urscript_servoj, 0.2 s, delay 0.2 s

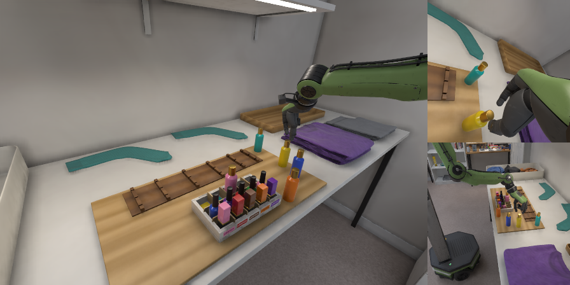R joints 7 34 71 -61 52, 451 -520 142, -11 -8 -99, 59 -81 0, 17, tips 15 24 124, 15 70 125, 6 43 74, -10 40 66. Torso joints 920. Base. Camera 306 155 418, 51 -74 -45, -81 -58 3
servoj([0.1154, 0.5951, 1.2372, -1.0638, 0.9069])
rq_move(210)
set_thumb([0.015, 0.024, 0.124])
set_index([0.015, 0.070, 0.125])
set_middle([0.006, 0.043, 0.074])
set_ring([-0.010, 0.040, 0.066])
set_torso([0.920])
set_base([0.000, 0.000, 0.0000])

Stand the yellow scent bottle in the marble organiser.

servoj([0.1117, 0.5861, 1.2045, -1.0018, 0.8702])
set_thumb([0.015, 0.025, 0.124])
set_index([0.015, 0.069, 0.125])
set_base([0.000, 0.000, -0.0001])
